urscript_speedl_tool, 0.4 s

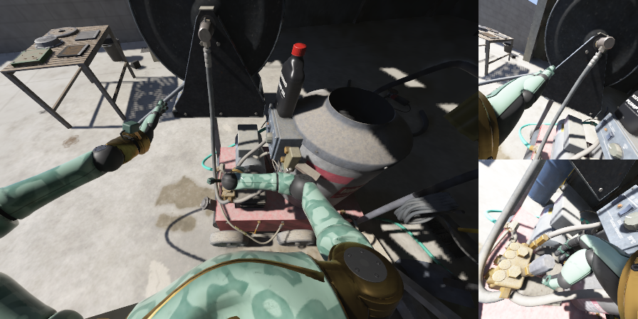R -4 621 328, 0 100 0, 36 0 93, 44, tips 13 11 104, 17 67 105, 4 68 106. L -175 319 362, 82 34 46, 49 0 -87, 24, tips 47 -87 62, 22 -120 81, 3 -129 86. Head -14 54. Camera 1252, 0 82 58, 100 0 0

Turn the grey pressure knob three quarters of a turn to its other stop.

speedl(in_tool([0.022, -0.026, 0.005, 0.00, -0.01, 0.45]), a=5) # right
rq_move(138) # right
set_thumb([0.000, 0.011, 0.000]) # right
set_index([0.000, -0.008, 0.000]) # right
set_middle([0.000, -0.004, 0.000]) # right
speedl(in_tool([0.000, 0.000, -0.001, 0.00, 0.00, 0.00]), a=5) # left
rq_move(178) # left
set_thumb([0.000, 0.000, 0.000]) # left
set_index([0.000, 0.000, 0.000]) # left
set_middle([0.000, 0.000, 0.000]) # left
set_head([0.00, 0.00])
